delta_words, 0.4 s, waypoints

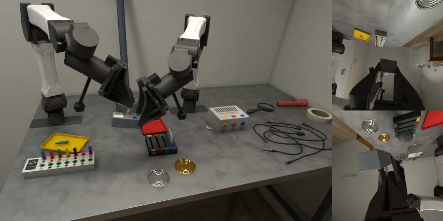R -88 291 554, 86 50 5, -10 9 99, 2. L -55 339 553, -79 53 -30, 33 -5 -94, 40. Camera 515, 3 48 88, 100 -6 0

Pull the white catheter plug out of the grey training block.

R left 1 up 4 near 2 tipaway 1 ccw 12 tipleft 1 close 2 L left 2 up 1 near 10 tipnear 2 cw 12 tipright 1 close 10
